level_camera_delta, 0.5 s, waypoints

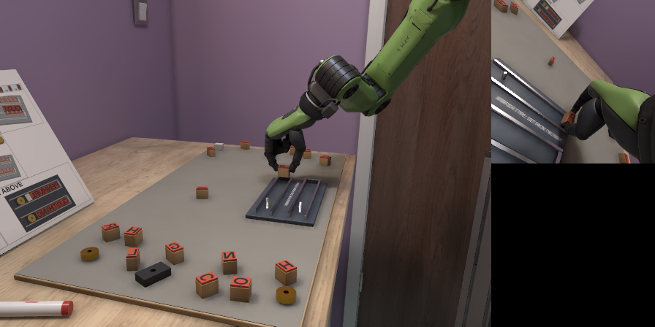R 85 264 851, 6 98 18, -95 0 31, 9, tips 15 30 123, 16 63 125, 6 45 63, -10 43 55. Base. Camera 320, 0 29 96, 100 0 0

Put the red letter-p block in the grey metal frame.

R501508503499500500491t502517495i502482493m500500500r500499501 B500500500
